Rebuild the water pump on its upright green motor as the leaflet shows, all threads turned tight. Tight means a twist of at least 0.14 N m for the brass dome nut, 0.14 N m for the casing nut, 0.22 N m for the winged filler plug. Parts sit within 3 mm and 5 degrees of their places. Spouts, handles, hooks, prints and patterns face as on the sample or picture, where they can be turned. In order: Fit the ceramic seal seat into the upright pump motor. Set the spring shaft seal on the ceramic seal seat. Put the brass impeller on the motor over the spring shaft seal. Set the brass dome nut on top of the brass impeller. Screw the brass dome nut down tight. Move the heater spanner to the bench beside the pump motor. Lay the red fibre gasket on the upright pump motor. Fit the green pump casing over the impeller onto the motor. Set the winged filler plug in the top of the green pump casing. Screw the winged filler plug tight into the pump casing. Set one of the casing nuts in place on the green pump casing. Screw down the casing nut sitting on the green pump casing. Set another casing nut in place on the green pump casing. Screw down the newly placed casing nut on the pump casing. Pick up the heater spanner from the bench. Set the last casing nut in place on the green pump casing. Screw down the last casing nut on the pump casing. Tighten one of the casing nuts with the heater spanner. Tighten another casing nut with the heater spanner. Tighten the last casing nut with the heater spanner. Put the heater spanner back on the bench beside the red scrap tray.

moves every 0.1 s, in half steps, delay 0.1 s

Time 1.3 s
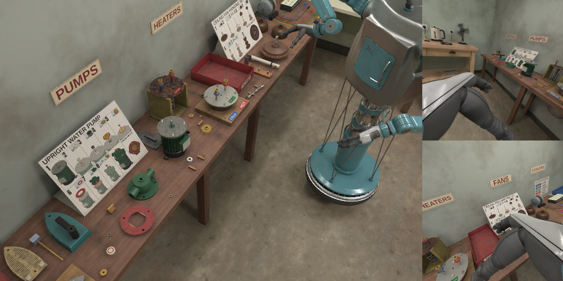C548 R590738635422558477476506597096t515488623i521606624m504606625e613673676 L646783516443563552568502573096t515512623i521394624m504394625e759769529

hold
B501501497
B505505490
B510511480
B515516471
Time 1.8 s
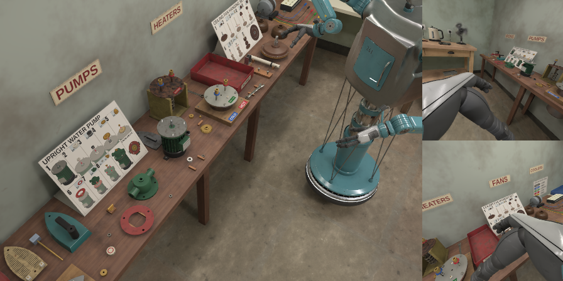C548 R590738637422558479478507597096t515488623i521606624m504606625e613673676 L643783516444563553570502572096t515512623i521394624m504394625e757769527

B519520462
B524524453
B528527445
B531531438
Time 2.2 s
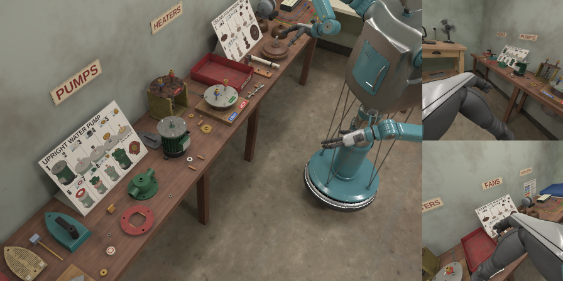C548 R589738640420558489491507599096t515488623i521606624m504606625e617673676 L626783514451563560578502562096t515512623i521394624m504394625e743769512

B534534433
B537535428
B539536425
B540538423
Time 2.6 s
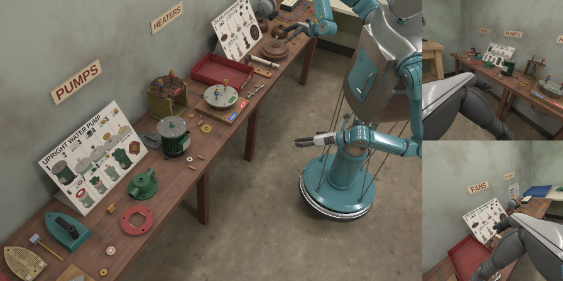C548 R588738646419558506512507599096t515488623i521606624m504606625e623673676 L598783515465563569590502544096t515512623i521394624m504394625e713769489

B540539422
B540538422
B539537423
B538536426
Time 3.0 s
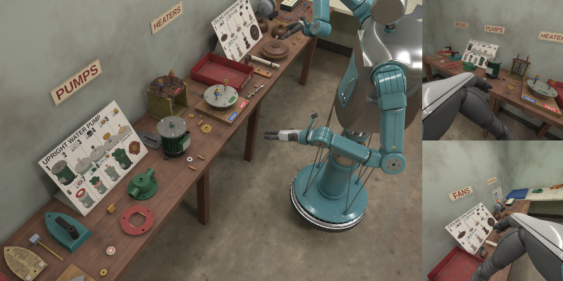C548 R590738653423558526536506593096t515488623i521606624m504606625e631673674 L567783523483563576598502521096t515512623i521394624m504394625e673769471

B536534431
B533532436
B529529442
B525526449
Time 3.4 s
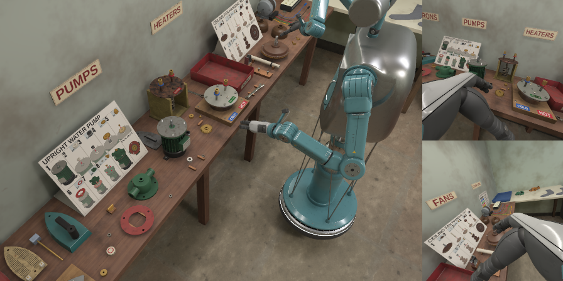C548 R592738660430558541555506583096t515488623i521606624m504606625e637673671 L543783537499563578600502500096t515512623i521394624m504394625e634769464

B521522457
B517517465
B513513475
B508508485
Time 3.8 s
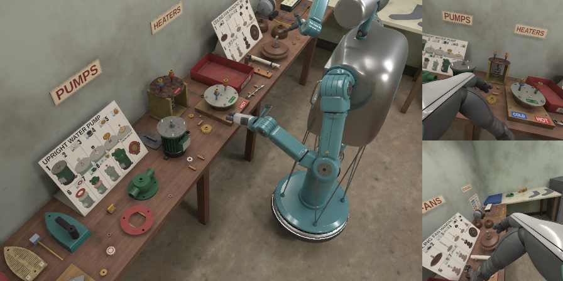C548 R594738663436558550565506576096t515488623i521606624m504606625e640673668 L530783548509563577599502487096t515512623i521394624m504394625e608769463

B503503494
hold
hold
hold
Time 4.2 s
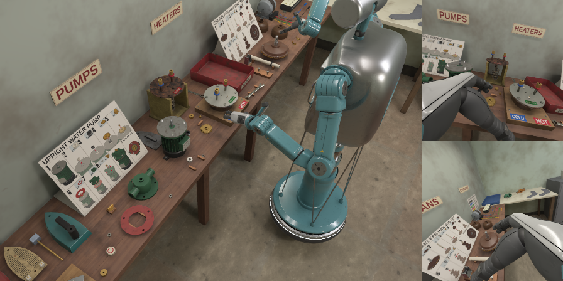C548 R595738664437558551566507575096t515488623i521606624m504606625e641673668 L529783549510563577599502485096t515512623i521394624m504394625e603769464

hold
hold
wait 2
R498500500500500502500
R496500497497504508500
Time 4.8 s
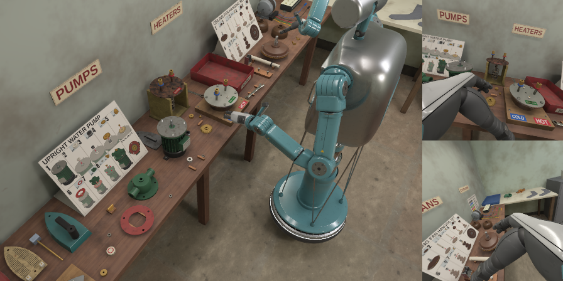C548 R594738663437558551566507575096t515488623i521606624m504606625e641673668 L528783549510563577599502486096t515512623i521394624m504394625e603769464

R492502497491508515500
R487502496486510524500
R483500493483514532500
R481500493479520539500
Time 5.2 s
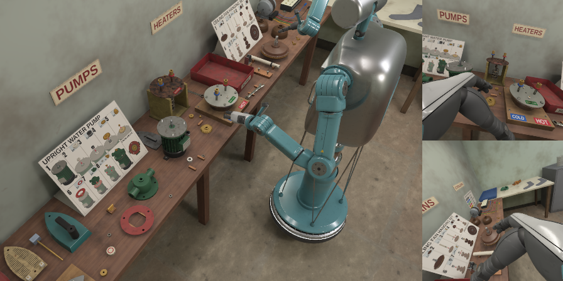C548 R592738663432553551569521569096t515488623i521606624m504606625e641675669 L528783549510563577599502486096t515512623i521394624m504394625e603769464

R477500490474524546500
R475498492469528554500
R475498492464534557500
R473496493462540561500
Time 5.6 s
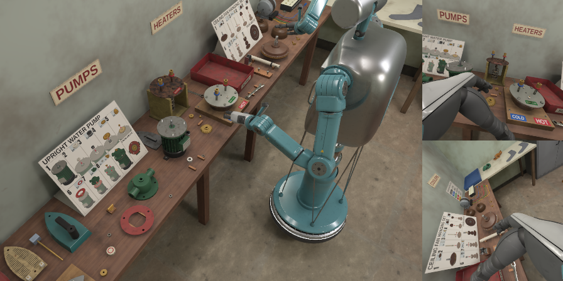C548 R587737661426538556566558548096t515488623i521606624m504606625e643679671 L528783549510563577599502486096t515512623i521394624m504394625e603769464

R472494495457546564500
R474492496452550567500
R476490498450556569500
R476488500446560570500
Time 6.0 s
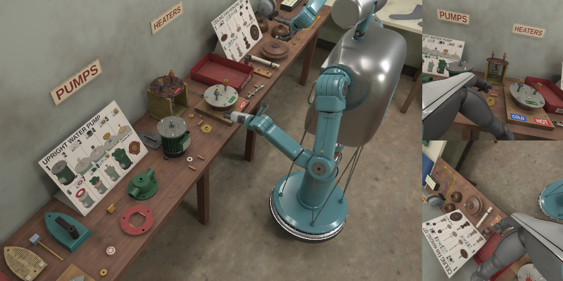C548 R581735661434524571537593503096t515488623i521606624m504606625e646684674 L528783549510563577599502486096t515512623i521394624m504394625e603769464

R475488502442564570500
R475486506438566567500
R477482506437566565500
R478478509435568564500e531532511 Le500500500
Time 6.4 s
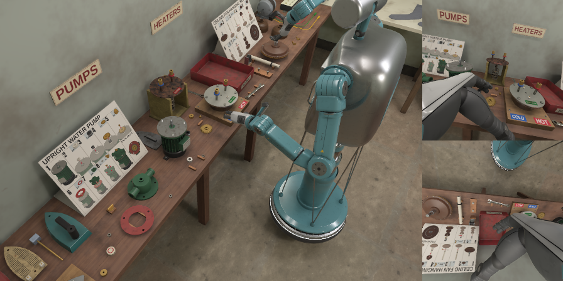C548 R577733662460532586479588458096t515488623i521606624m504606625e650690676 L528783549510563577599502486096t515512623i521394624m504394625e603769464

R478476511433568562500e533532511
R477472515432566558500e533528509
R479466517432564554500e531522507
R481464519435562552500e533522507
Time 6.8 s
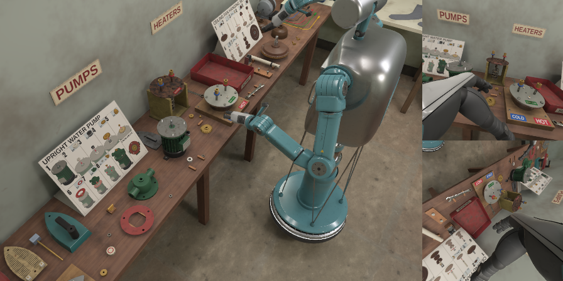C548 R573728664482561577423541450096t515488623i521606624m504606625e657696678 L528783549510563577599502486096t515512623i521394624m504394625e603769464

R482462521437558550500e532520505
R484458524440552547500e532522505
R488456524442546543500
R490456527447542540500
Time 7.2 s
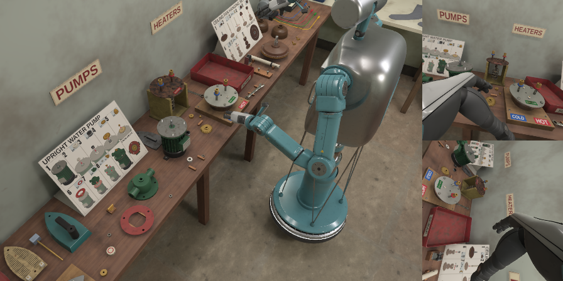C548 R570720668482585550402491481096t515488623i521606624m504606625e663700679 L528783549510563577599502486096t515512623i521394624m504394625e603769464

R492456527452538535500
R494462523458532532500
R496464522465526527500
R499470520470522523500
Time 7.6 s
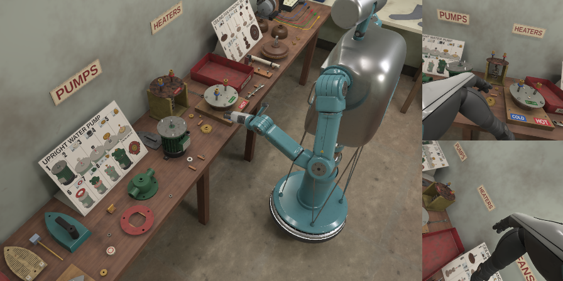C548 R567711672469592526407465514096t515488623i521606624m504606625e668702680 L528783549510563577599502486096t515512623i521394624m504394625e603769464

R499476516477516518500
R500482512484510512500
R501490506491506507500
hold
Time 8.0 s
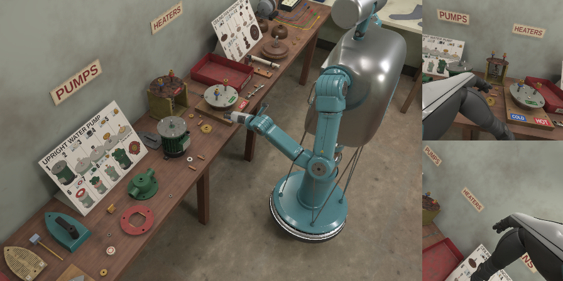C548 R567707675461591515414458530096t515488623i521606624m504606625e671703680 L528783549510563577599502486096t515512623i521394624m504394625e603769464

R500500500
R500500500500500500500
hold
L498498500
L491482492492494499500
L478458484484484497500
L463430476472474497500
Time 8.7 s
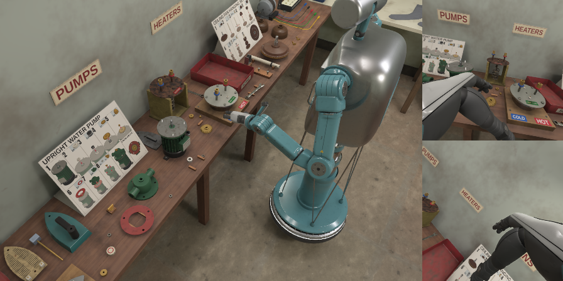C548 R567706675460591514415458531096t515488623i521606624m504606625e671703680 L528782549509565576599501487096t515512623i521394624m504394625e603770464

L451408468464464496500
L441394462458458495500
L441392462458458495500
L453412468466466496500
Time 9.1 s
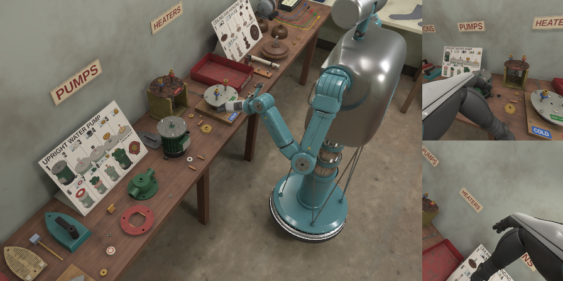C548 R567706675460591514415458531096t515488623i521606624m504606625e671703680 L517765542495581559599498511096t515512623i521394624m504394625e583770472

L465436476474476498500
L474450484478482498500e424448516
R500500500e496506499 L476452488482484499500e415404464
L476454488482484499500e411360427
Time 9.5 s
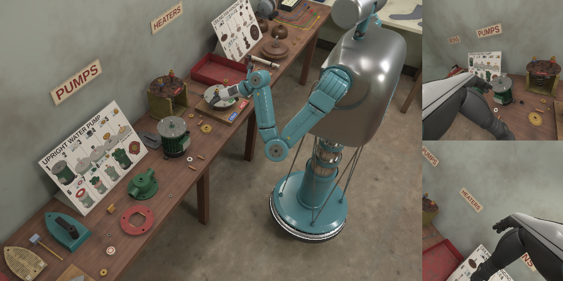C548 R567706675460591514415458531096t515488623i521606624m504606625e671703680 L509749535486591539595501532096t515512623i521394624m504394625e559760479

L475460482482482497500e426350433
L477460482484482497500e446362459
L478460484484484497500e459376477
L476458484484486497500e469384489
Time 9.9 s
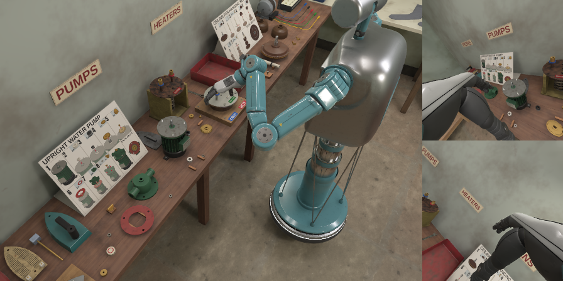C548 R567706675460591514415458531096t515488623i521606624m504606625e671703679 L503740532482595524590506543096t515512623i521394624m504394625e543730467

L476458484484484497500e478392498
L476458486484484497500e485396504
L476458486484484497500e490402511
Re502496500 L474458486484484497500e493412517
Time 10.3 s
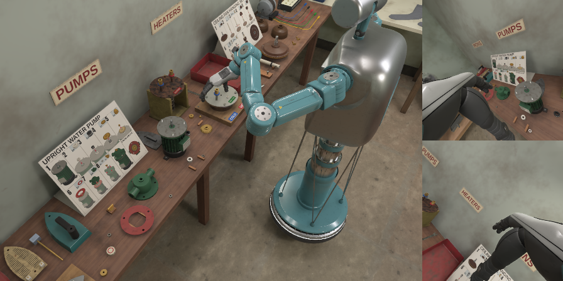C548 R567706675460591514415458531096t515488623i521606624m504606625e671703679 L498732528482598510584510553096t515512623i521394624m504394625e538707467

Re496506501 L474456486482484499500e494418521
L474456486482484499500e499422528
L474452484482482499500e503424531
L474454484482482499500e505432533
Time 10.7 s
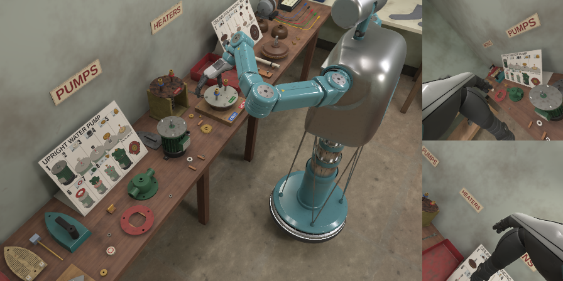C548 R567706675460591514415458531096t515488623i521606624m504606625e671704680 L493723524483599496577516562096t515512623i521394624m504394625e537689471

L484470489488488500500e504456523
hold
hold
L500500500
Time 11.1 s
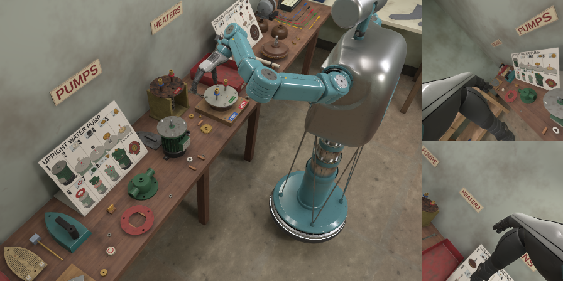C548 R567706675460591514415458531096t515488623i521606624m504606625e671704680 L489716521485598486571521567096t515512623i521394624m504394625e538679476

hold
R500508502e496512501 L500506502e498506500
R498520502e491532503 L498520500e498518500
R498532500e487548504 L498532500500500498500e496530499
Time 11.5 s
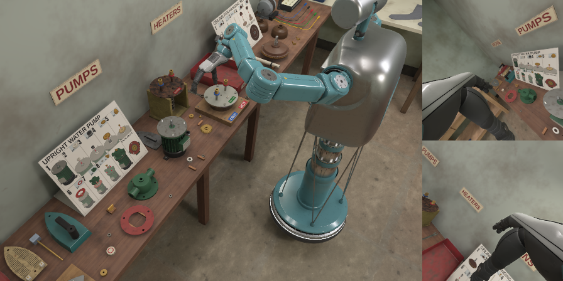C548 R567707675460591514415458531096t515488623i521606624m504606625e671705680 L489717522484598486572521567096t515512623i521394624m504394625e538680476

R498542500e487558504 L498542502e494540499
R500550502e491562505 L500550502e494542499
R500556500e491564505 L500556500e494544499
R500554500e491562505 L500554500e494544499
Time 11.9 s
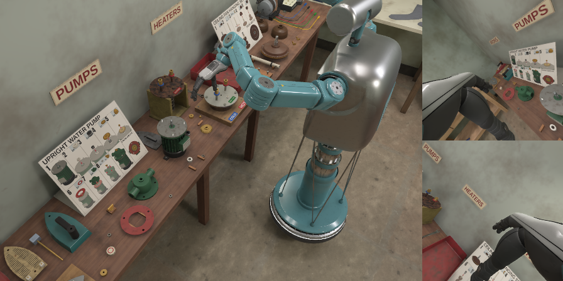C548 R567718675460591514415458531096t515488623i521606624m504606625e669717680 L489728522485598486572520567096t515512623i521394624m504394625e537688476

R498548502e489556504 L500548500e494542499
R500544500498500498500e491550505 L500542500e494538499
R500538500e491544505 L500538500e496534499
R500540500500500500500e493546505 L500538500e496534499
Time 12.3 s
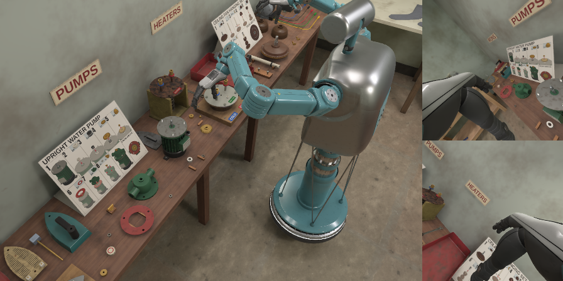C548 R567728675461591514414459531096t515488623i521606624m504606625e667729681 L489738522485598486572520567096t515512623i521394624m504394625e535697476

R500542500e493550505 L498542500e494536499
R500538500e493546505 L498538500e494534499
R500534500e491542507 L500534500e496532499
R500540500e491548507 L502540500e494536499
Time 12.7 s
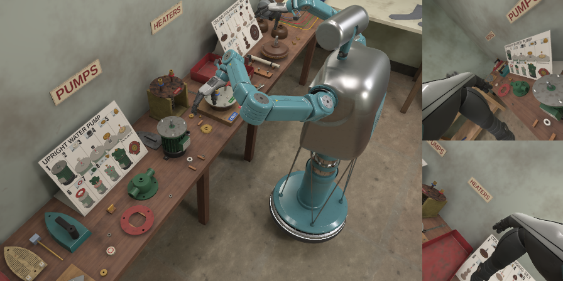C548 R567736676461591514415458531096t515488623i521606624m504606625e666739683 L489746522485598486572520567096t515512623i521394624m504394625e534704475

R500542500e491550507 L500542500e494538499
R500540500e491550507 L500540500e494536499
R502538500e491548507 L502538498e496534499
R502532498e487548508 L502532498e496534497
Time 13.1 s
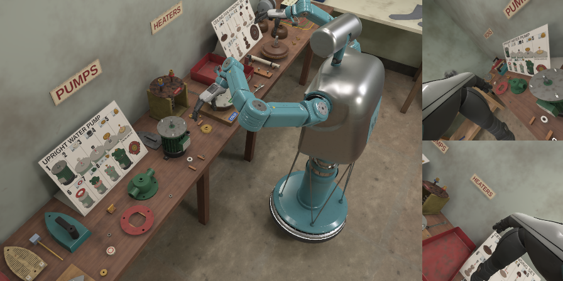C548 R567745676461591514415458531096t515488623i521606624m504606625e664750684 L489755522485598486572520567096t515512623i521394624m504394625e533712475

R502522498e483542507 L500522498e496530497
Re487526504 L502510500
L502502500
R502498498
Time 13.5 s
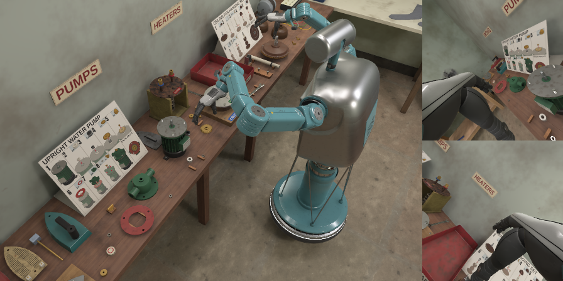C548 R567749675460591514415458531096t515488623i521606624m504606625e661758685 L489759522485598486572520567096t515512623i521394624m504394625e533718475

R500502500 L500502500
R498504502500500500500
hold
hold
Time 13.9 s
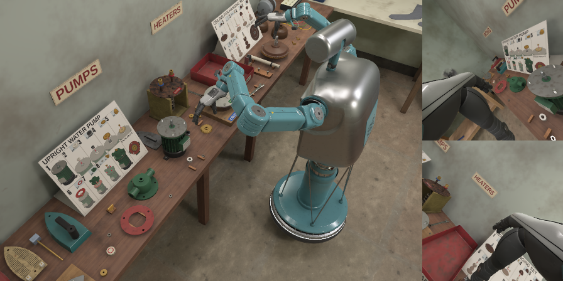C548 R567749675460591514415458531096t515488623i521606624m504606625e661758685 L489759521485598486572520567096t515512623i521394624m504394625e533718475

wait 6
Li501500500m501500500
Li502500500m502500500
hold
Li502500500
hold
hold
hold
L494518499504500499500t500497501i500507501m500504500
